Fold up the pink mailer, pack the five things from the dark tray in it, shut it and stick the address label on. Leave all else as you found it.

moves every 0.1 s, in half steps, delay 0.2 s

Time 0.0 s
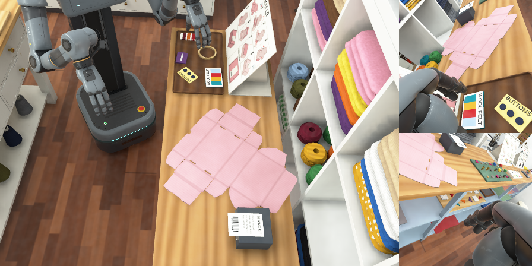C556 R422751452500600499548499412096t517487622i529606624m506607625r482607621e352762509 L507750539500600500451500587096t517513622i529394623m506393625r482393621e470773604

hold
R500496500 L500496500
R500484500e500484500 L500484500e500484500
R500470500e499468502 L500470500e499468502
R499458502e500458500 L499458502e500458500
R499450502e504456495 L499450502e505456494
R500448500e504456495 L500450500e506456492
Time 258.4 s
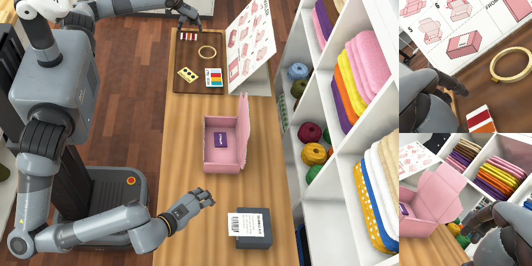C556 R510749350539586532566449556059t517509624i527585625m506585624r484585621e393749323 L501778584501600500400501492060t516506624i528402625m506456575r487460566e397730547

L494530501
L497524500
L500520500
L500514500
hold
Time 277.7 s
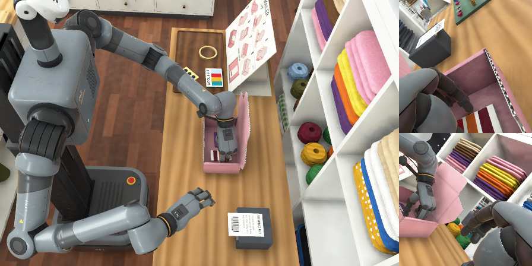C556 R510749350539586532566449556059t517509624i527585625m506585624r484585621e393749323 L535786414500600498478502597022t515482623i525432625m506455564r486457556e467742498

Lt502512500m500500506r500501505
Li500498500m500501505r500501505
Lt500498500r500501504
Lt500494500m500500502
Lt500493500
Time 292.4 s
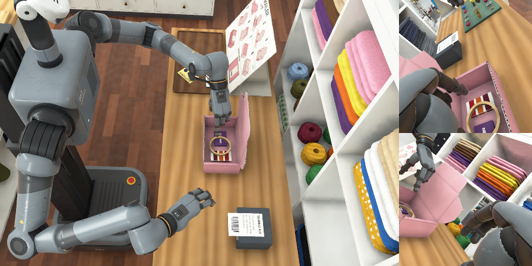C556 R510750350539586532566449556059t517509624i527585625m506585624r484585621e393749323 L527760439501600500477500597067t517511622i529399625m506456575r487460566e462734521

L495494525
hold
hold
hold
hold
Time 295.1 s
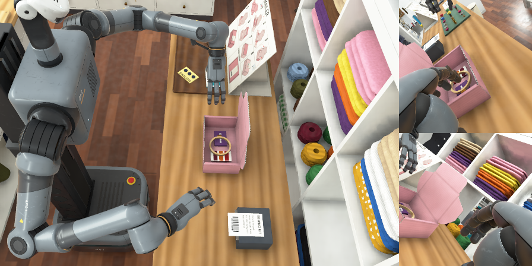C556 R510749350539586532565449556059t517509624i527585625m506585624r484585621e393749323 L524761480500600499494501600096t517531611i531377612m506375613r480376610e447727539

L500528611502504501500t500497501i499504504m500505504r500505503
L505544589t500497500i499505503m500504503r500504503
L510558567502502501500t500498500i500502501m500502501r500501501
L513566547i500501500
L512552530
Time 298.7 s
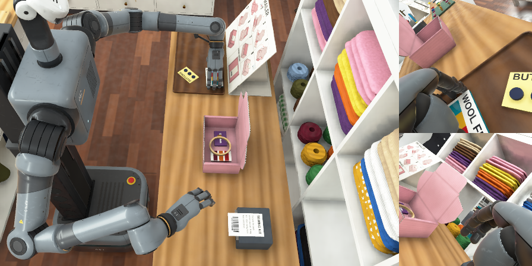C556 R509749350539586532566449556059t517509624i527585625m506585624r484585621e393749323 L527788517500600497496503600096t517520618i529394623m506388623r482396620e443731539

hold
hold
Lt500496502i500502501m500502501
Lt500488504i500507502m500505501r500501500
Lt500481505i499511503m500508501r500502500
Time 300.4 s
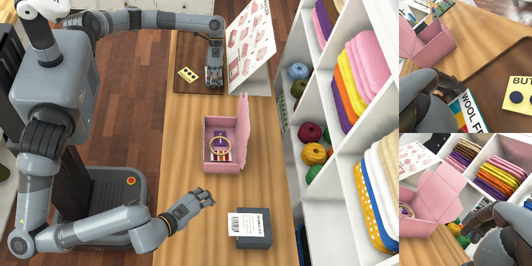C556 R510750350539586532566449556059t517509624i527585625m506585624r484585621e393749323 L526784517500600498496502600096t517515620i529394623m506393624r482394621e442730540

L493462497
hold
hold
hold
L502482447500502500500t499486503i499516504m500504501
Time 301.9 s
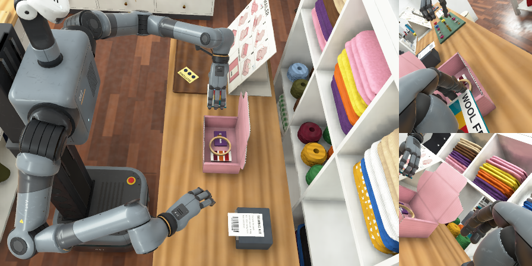C556 R510749350539586532566449556059t517509624i527585625m506585624r484585621e393749323 L526761465499600498502502600096t517516620i529395624m506394624r482394621e455730531

L512504378
L511522395
L510546421500500497500
L510566456
L507576488
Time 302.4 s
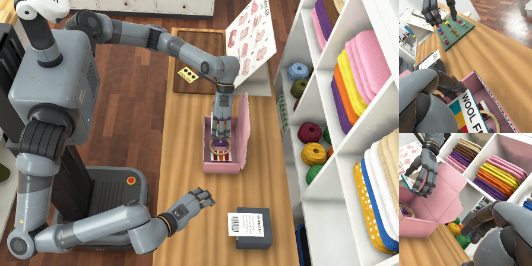C556 R510750350539586532566449556059t517509624i527585625m506585624r484585621e393749323 L529762431499600498502502600096t517516620i529395624m506394624r482394621e468732513

L505570504
L502552504t501487503i499516504r500506502
L502540501
L500534500t500490502i499512503m500502500r500505501
L500520500t499497501i500504501m500501500r500501500
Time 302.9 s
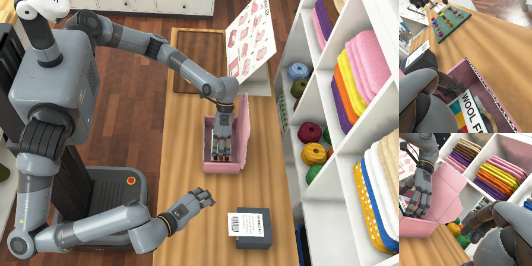C556 R510749350539586532566449556059t517509624i527585625m506585624r484585621e393749323 L530779426500600498502502600096t517516620i529395624m506394624r482395621e467737507

L500506503t499500500i500499500m500499500r500499500
Lt499501499i500499499m500499500r500498499
L499500502t500501499i500498499m500498500r500498499
Lt500502499i500498499m500497500r500498499
Lt500506497i501494496m500493497r499493496
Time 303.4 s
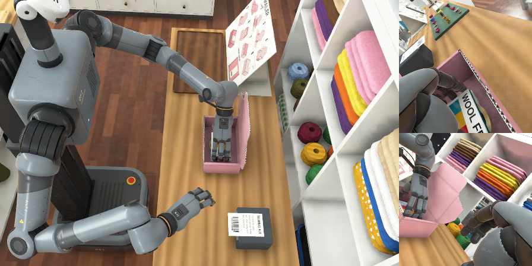C556 R510749350539586532566449556059t517509624i527585625m506585624r484585621e393749323 L531784426500600498502502600096t517518620i529393623m506393623r482393621e466739507

Lt500505498m500492496r499493496
Lt500501499m500495497
Li500498499
Li500499500
Li500499500
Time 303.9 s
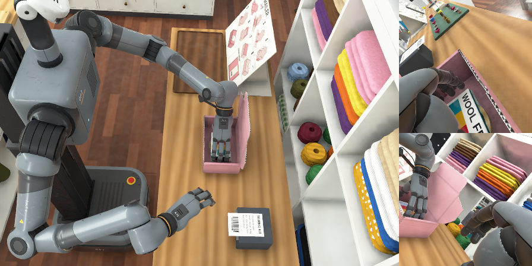C556 R510749350539586532566449556059t517509624i527585625m506585624r484585621e393749323 L530784426500600498502502600096t517522617i530386619m506384620r481385617e466739507

L500500500
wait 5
L498500499
hold
hold
hold
L499480504
L497460507
L492440506
L488426506
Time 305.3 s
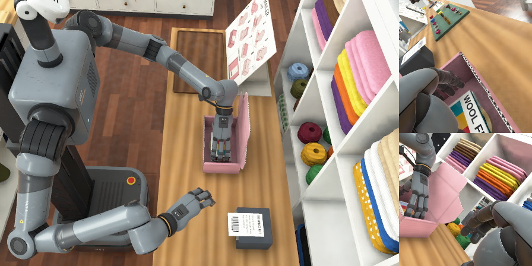C556 R510750350539586532566449556059t517509624i527585625m506585624r484585621e393749323 L530781426500600498502502600096t517521617i530385619m506384620r481385616e466739507

L482416516
L476418532
L474438567e480478556
L476464589e467482566
L485484565
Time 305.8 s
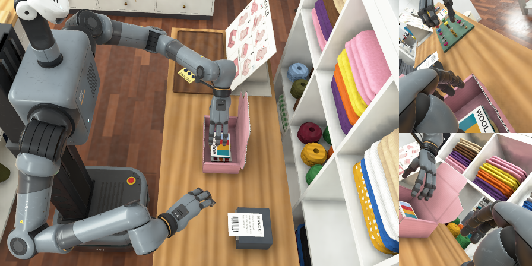C556 R510750350539586532566449556059t517509624i527585625m506585624r484585621e393749323 L526761432501600498502502600096t517521617i530385619m506384620r481385616e467734514

hold
hold
hold
hold
hold
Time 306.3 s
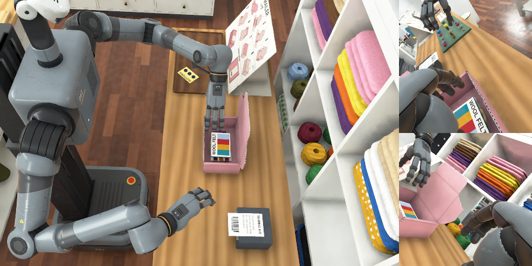C556 R510750350539586532566449556059t517509624i527585625m506585624r484585621e393749323 L523758442500600498502502600096t517521617i530385619m506384620r481385616e462731523

L499500504
hold
hold
hold
hold
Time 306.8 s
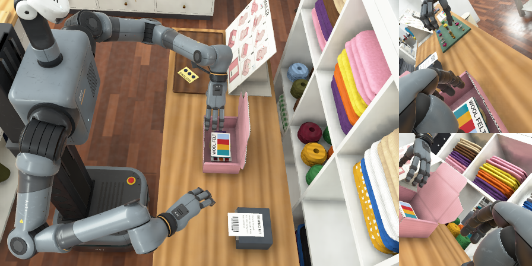C556 R510749350539586532566449556059t517509624i527585625m506585624r484585621e393749323 L523758443500600498502502600096t517521617i530385619m506384620r481385616e462731523

hold
Lt500499501i500501501m500507501r500501500
Lt500497502i500504503m500532499r502522503
Lt500493504i499507504m500559482r505558490
Lt500492504i499508504m500559460r505566466
Lm500534461r503546451
Lt500497501m500512475r501517462
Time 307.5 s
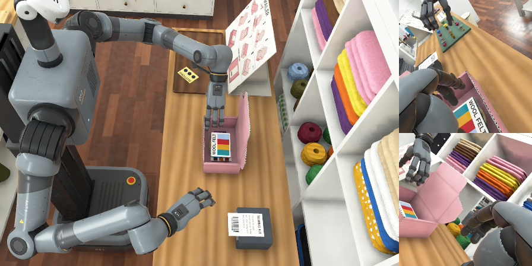C556 R510749350539586532566449556059t517509624i527585625m506585624r484585621e393749323 L523758443500600498502502600096t517518619i530389621m506420617r484414618e462731523

Lr500504483
Lm500502496r500501494
Lr500500498
hold
L500500503t500496501i500501500
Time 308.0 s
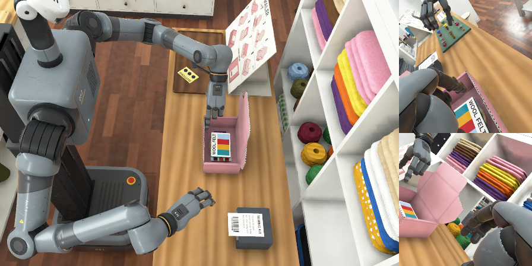C556 R510749350539586532566449556059t517509624i527585625m506585624r484585621e393749323 L523758443500600498502502600071t517512622i529394624m506456576r487460567e462731523

L501502540t500487502i500507502
L501504591t500483499i499511501
L501504622t500485494i499515499
L499506631t500487488i499511497
L489510628500504503500t500488487i499510490
L477516623500510503500t500489491i499512486
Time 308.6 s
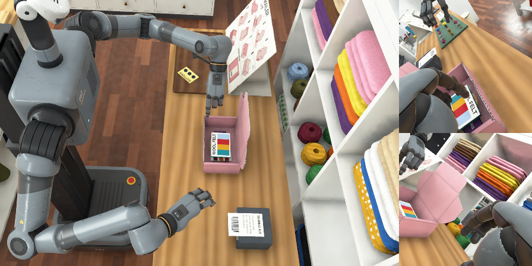C556 R510750350539586532566449556059t517509624i527585625m506585624r484585621e393749323 L524759459501600498502502600047t517495621i528407625m506456575r487460567e455730531

L462522616502514501500t500490495i499510488
L449528613502518501500t500493498i499510494
L442530613500520503500t500495499i499509498
L442530610500520503500i500505500
L444534607500520503500t500499500i500503500
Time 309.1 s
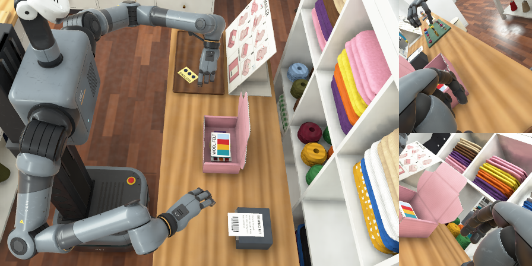C556 R510750350539586532566449556059t517509624i527585625m506585624r484585621e393749323 L517763489500600498510502600023t517479608i527424610m506456575r487460567e439726543

L445538605502520501500
L459552575502514501500t500502500
L480570538t500499499i500505498m500500499r500500499
L494558511t500499500i500501500r500501500
L500526500t500496500i500504499m500500499r500500499
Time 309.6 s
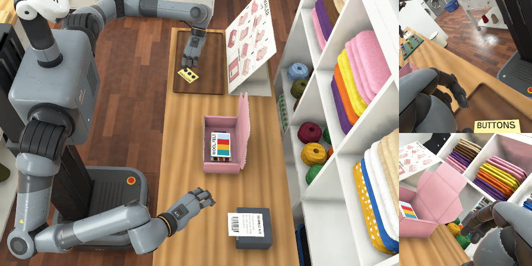C556 R510749350539586532566449556059t517509624i527585625m506585624r484585621e393749323 L502772518500600498527502596016t517476607i526432609m506456575r487460567e426723549

Lt500500501i500498501m500500501r500500501
Lm500500501
Lt500501500
hold
hold
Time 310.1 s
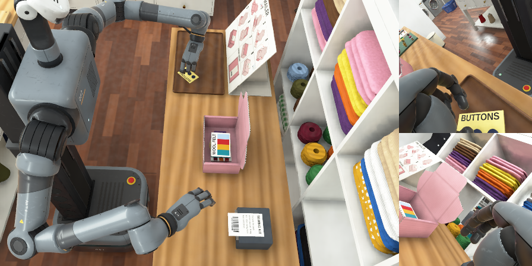C556 R510749350539586532566449556059t517509624i527585625m506585624r484585621e393749323 L501781521499600498528502596014t517475608i526433609m506456575r487460567e425726548

L501498498
L501498498
hold
hold
L507516503500502500500
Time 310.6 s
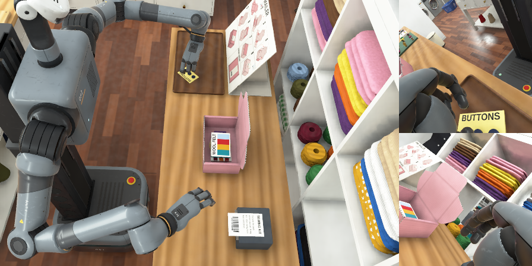C556 R510749350539586532566449556059t517509624i527585625m506585624r484585621e393749323 L501781521499600499528502596014t518475608i526433609m506456575r487460567e425726548

L513532506
L513536506500502500500
L510532503500502500500
L506528502
L502524501
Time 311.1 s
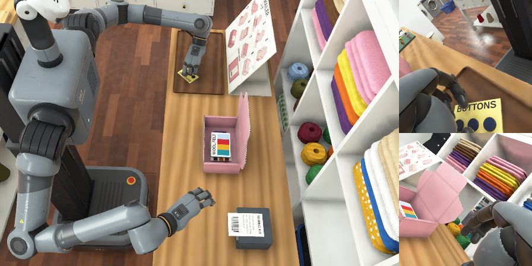C556 R510749350539586532566449556059t517509624i527585625m506585624r484585621e393749323 L503788522499600498530502595014t517475608i526433609m506456575r487460567e428728546

L500514500
hold
Lt500496501i500504501
hold
Li500505500
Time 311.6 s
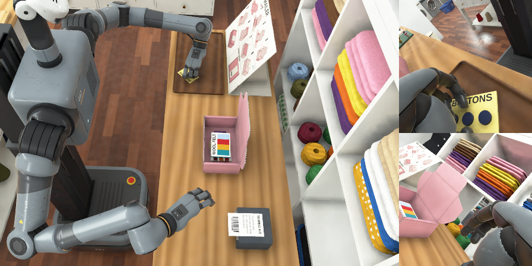C556 R509749350539586532565449556059t517509624i527585625m506585624r484585621e393749323 L504791522499600499530502595014t518475607i526433608m506456575r487460567e430730545

Lt500497500i500505500
Li500505500
Lt500498500i500504500
Lt500498501i500499501
Lt499497501
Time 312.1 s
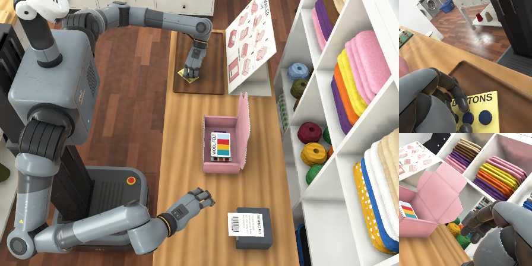C556 R510749350539586532566449556059t517509624i527585625m506585624r484585621e393749323 L504791522499600499530502595006t518470607i525439608m506456575r487460567e430730545

hold
Lt499497501
Lt500500499i500502499m500500499r500500499
Lt500499499i500504498m500500497r500500497
hold
Lt500498500m500500497r500500497
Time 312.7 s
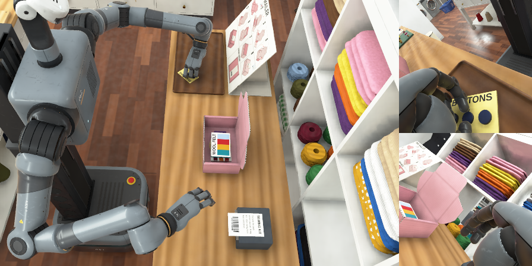C556 R509749350539586532566449556059t517509624i527585625m506585624r484585621e393749323 L504791522499600499530502595003t518467607i525439609m506456575r487460567e430730545

Lt501497499i500504499m500500497r500500498
hold
Lt501495499i500505499m500500497r500499498
L499500502
L499494502t501494499i500506498m500500497r500500497
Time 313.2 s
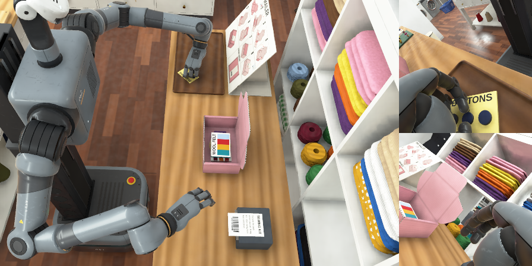C556 R510749350539586532566449556059t517509624i527585625m506585624r484585621e393749323 L504791522499600499530502595004t518469606i525440608m506456570r487460563e430730545

L499484502t501492498i500507497r500500497
L500474500
L498458499t501491496i499509496m500499498r500499498
L498436499
L500438500t502490495m500499498r500499498
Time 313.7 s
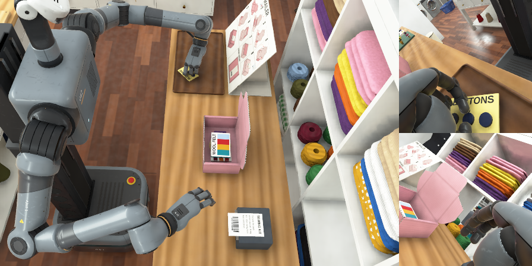C556 R510749350539586532566449556059t517509624i527585625m506585624r484585621e393749323 L504788522499600499530502595003t517468608i525440609m506456567r487459559e429729546

L500468500
L500494500
hold
hold
L531484456500478500500e514500496
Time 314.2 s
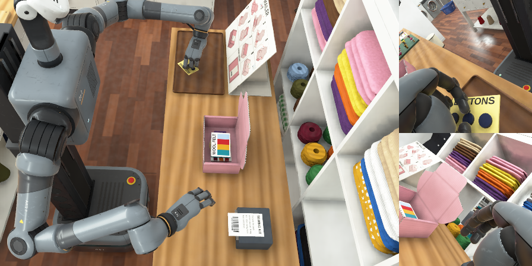C556 R510749350539586532566449556059t517509624i527585625m506585624r484585621e393749323 L504777522499600499530502595004t516468608i525440609m506455564r487458557e428725548

L563468412500454500500e526504490
L576460394500446500500
L576462391498444499500
L571464393500444497500
L567466389500448497500
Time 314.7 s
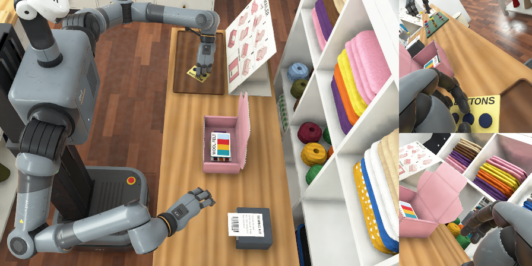C556 R510750350539586532566449556059t517509624i527585625m506585624r484585621e393749323 L517771504499600498499502600004t516468608i525440609m506455564r487458557e434726546

L553472381500464497500
L539480372500482497500
L528490368500496497500
L516496366500504497500
L509498365498508499500
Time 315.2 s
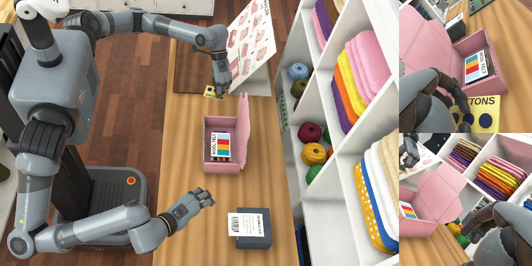C556 R510749350539586532566449556059t517509624i527585625m506585624r484585621e393749323 L531763472499600499467501594004t516468608i525440610m506455564r487458557e447730537

L508500367498508499500
L510508367500508497500
L510520380500508497500
L508546421
L507570467498502499500t503490495i499510494m500500499r500499500
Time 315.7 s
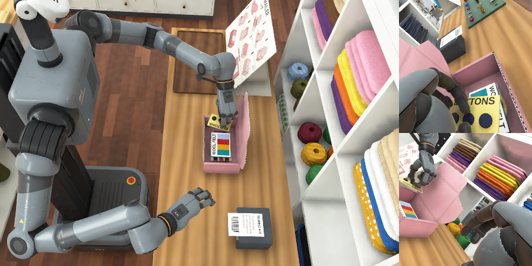C556 R510749350539586532566449556059t517509624i527585625m506585624r484585621e393749323 L534764436500600498474501596004t516468608i525440610m506455564r487458557e463733519

L503572493
L502560501
L502546501
L500536500t502492497i499507496
L500520500t501497499i500503499
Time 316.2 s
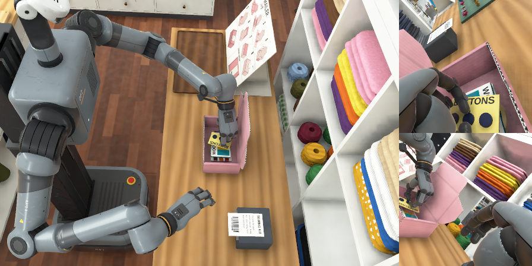C556 R510749350539586532566449556059t517509624i527585625m506585624r484585621e393749323 L536780429500600498475502597004t517468608i525441609m506455563r486457557e465738510

Lt500501500i500499500
Lt500502500i500498500
Lt500503500i500497500
Lt500506500i501494500m500501504r500501503
Lt500506501i500493500m500500506r500501505
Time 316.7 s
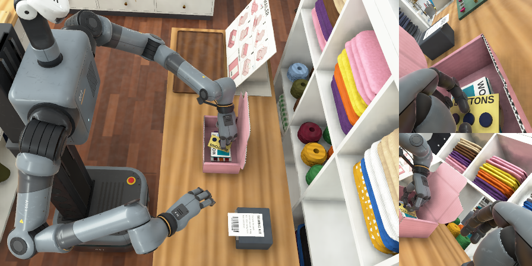C556 R510749350539586532566449556059t517509624i527585625m506585624r484585621e393749323 L536784429500600498475502597006t517469608i525439609m506455563r486457557e464740510

Lt500504500m500500506r500501505
Lm500500506r500501505
Lm500501505r500501504
Lm500501504r500501504
hold
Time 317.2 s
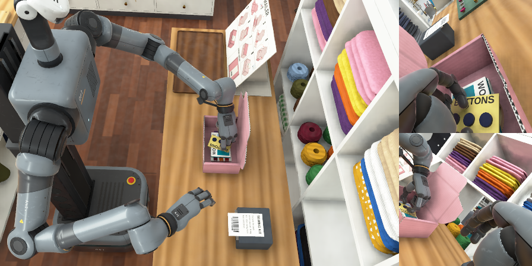C556 R510749350539586532566449556059t517509624i527585625m506585624r484585621e393749323 L536784429500600498475502597015t517475608i526432610m506456572r487459563e464740510

Lm500500501
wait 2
L497468503
L492438509500502497500
L475434534497512485500
L456444560493522474500
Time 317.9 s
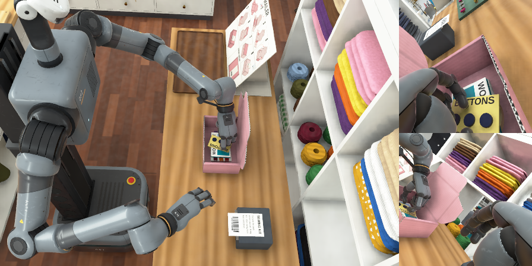C556 R510750350539586532566449556059t517509624i527585625m506585624r484585621e393749323 L536782429500600498475502597015t517475608i526432610m506456575r487459566e464739510

L447450575492528468500
L445454577492528468500
L447456578494528467500
L450458571494526469500
L467474543495518481500
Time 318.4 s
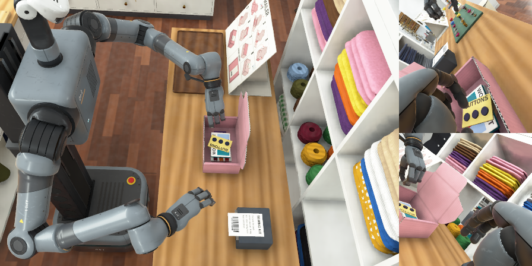C556 R510749350539586532565449556059t517509624i527585625m506585624r484585621e393749323 L527767442520598492492510599015t517475608i526432610m506456575r487459566e451737529

hold
hold
hold
L500500500
hold
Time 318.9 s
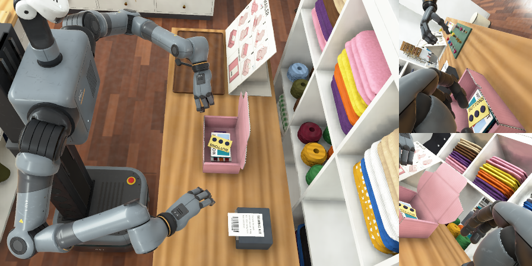C556 R510749350539586532566449556059t517509624i527585625m506585624r484585621e393749323 L520759454537592484509514599015t517475608i526432610m506456575r487459566e440734539

L497498503
L497500503
hold
hold
hold
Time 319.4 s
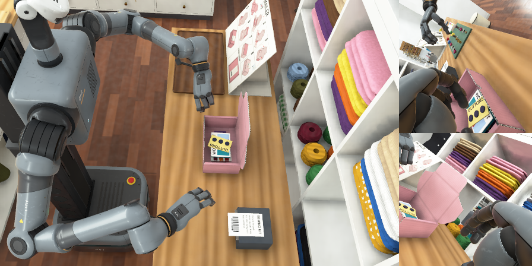C556 R510749350539586532566449556059t517509624i527585625m506585624r484585621e393749323 L519759454536592484509514599015t517475608i526432610m506456575r487459566e439734539

Lt501500501i500499502m500500501
Lt500506508i501492510m500499512r500501505
Lt500519515i502477515m500488532r500499524
Lt500529513i503470511m500460545r499473549
Lt500530505i502476503m500441534r496446548
Lm500458516r495438526
Li501494498m500477501r497465506
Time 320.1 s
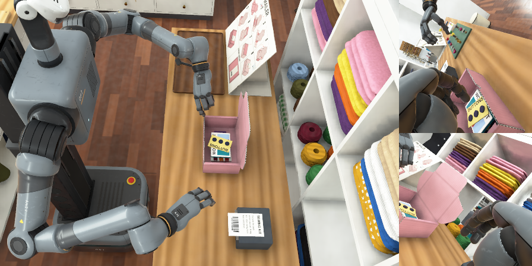C556 R510749350539586532566449556059t517509624i527585625m506585624r484585621e393749323 L519759454536592484509514599051t517493622i528408625m506443609r487457595e439734539

Li500496499m500489499r498484498
Lm500492500r499492498
hold
hold
hold
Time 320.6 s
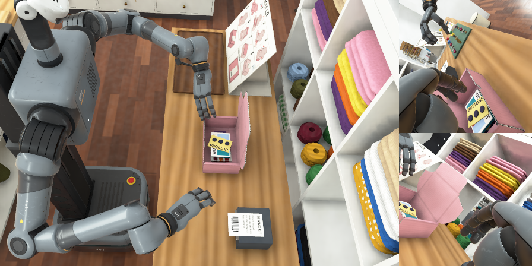C556 R510749350539586532566449556059t517509624i527585625m506585624r484585621e393749323 L519759454536592484509514599096t517512622i529393623m506394624r482396622e439734539

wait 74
Re496490492
Re488466470
Re484444453
R498500499e484434451
Re488430454 L500498500
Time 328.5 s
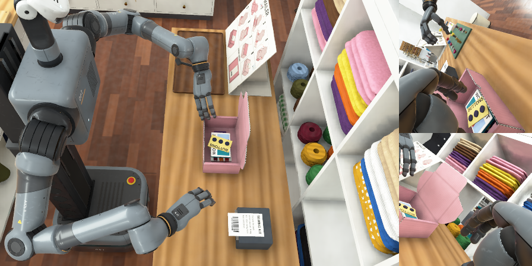C556 R510749350539586532566449556059t517509624i527585625m506585624r484585621e392746320 L519759454536592484509514599096t517513622i529394623m506393625r482393621e439734539

Re490428458
R501500498e496430463
Re501430467 Lt500493502i499506502m500502500r500502500
R506496512500506497500 L500502500t500487502i499511502m500508500r501508500
R512490530502512494500e501460486 L503504500t500483501i499515501m500512500r501513500
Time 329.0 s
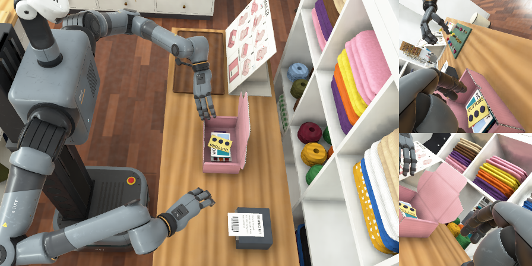C556 R510749350539586532565449556059t517509624i527585625m506585624r484585621e389727308 L519759454536592484509514599096t517513622i529394623m506393625r482393621e439733539

R514486543503514490500 L503506500i499511500m500512500r501512500
R514488543503516490500 L502506501t500490500i499509499m500512500r501512500
R515486548503516490500e505536509 L502506501t500489500i499510500m500512500r501513500
R517480558504516488500e506614543 L503508500t500486500i499511500m500512500r501512500
R521478563506518487500e512658577 L504508498t500488500i499512500m500512500r501512500
